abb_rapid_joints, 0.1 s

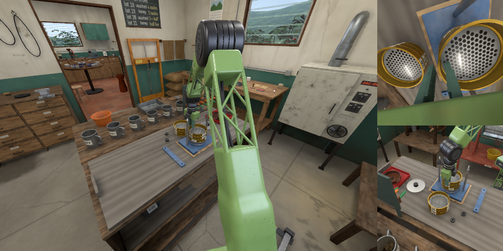R joints -1 34 101 0 44 -120, 844 12 124, 0 0 -100, -86 -51 0, 21. Torso joints 619. Base. Head -10 33. Camera 28 179 681, 83 -15 -54, -18 -98 0
MoveAbsJ [-0.9,34.5,101.1,-0.1,44.4,-120.0], vmax, fine, tool0;
g_MoveTo 21.0;
Set_torso [619.0];
Set_base [0.0,0.0,0.0];
Set_head [-10.1,33.0];

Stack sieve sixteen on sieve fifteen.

MoveAbsJ [-0.9,33.6,100.0,-0.1,46.4,-120.0], vmax, fine, tool0;
